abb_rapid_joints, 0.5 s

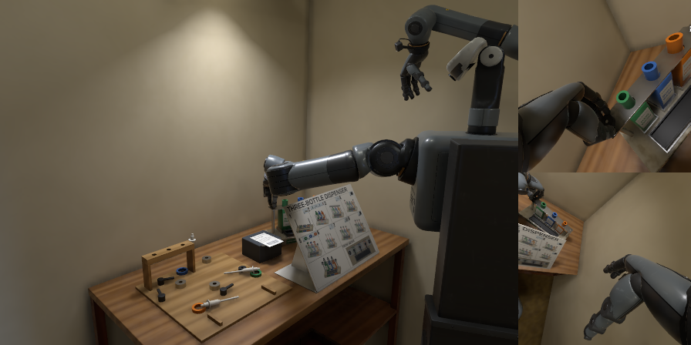R joints 143 30 -81 62 -69 104 -149, 386 117 641, -7 -39 -92, 89 39 -23, 96, tips 17 -13 122, 29 106 123, 6 107 125, -18 107 121. L joints -15 75 8 92 60 -49 25, 485 650 167, 0 1 -100, -92 -40 0, 20, tips 17 -28 124, 25 -66 125, 6 -64 124, -13 -42 57. Torso joints 741. Base. Camera -967 268 653, 93 29 -23, 29 -96 -1
T_ROB_R: MoveAbsJ [143.1,30.4,-80.8,62.4,-68.8,104.4,-148.8], vmax, fine, tool0;
T_ROB_R: g_MoveTo 96.0;
T_ROB_R: Set_thumb [16.8,-12.8,121.9];
T_ROB_R: Set_index [29.1,106.0,123.5];
T_ROB_R: Set_middle [5.6,107.0,124.6];
T_ROB_R: Set_ring [-18.0,106.8,121.1];
T_ROB_L: MoveAbsJ [-15.4,74.9,7.9,91.8,60.1,-48.9,24.8], vmax, fine, tool0;
T_ROB_L: g_MoveTo 20.4;
T_ROB_L: Set_thumb [17.5,-28.1,123.7];
T_ROB_L: Set_index [25.2,-65.9,124.7];
T_ROB_L: Set_middle [5.6,-64.1,124.4];
T_ROB_L: Set_ring [-13.4,-41.6,57.5];
Set_torso [740.8];
Set_base [0.0,0.0,0.0];

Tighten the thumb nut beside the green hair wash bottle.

T_ROB_R: MoveAbsJ [143.1,30.3,-80.8,62.3,-68.8,104.4,-148.9], vmax, fine, tool0;
T_ROB_R: Set_thumb [16.8,-12.7,121.9];
T_ROB_R: Set_index [29.1,105.9,123.5];
T_ROB_L: MoveAbsJ [-15.1,74.7,7.7,91.6,59.6,-49.4,26.2], vmax, fine, tool0;
T_ROB_L: g_MoveTo 23.2;
T_ROB_L: Set_thumb [17.2,-26.2,123.7];
T_ROB_L: Set_index [25.3,-67.7,124.8];
T_ROB_L: Set_middle [5.6,-65.8,124.5];
T_ROB_L: Set_ring [-13.4,-42.5,56.6];
Set_base [0.0,0.1,0.0];
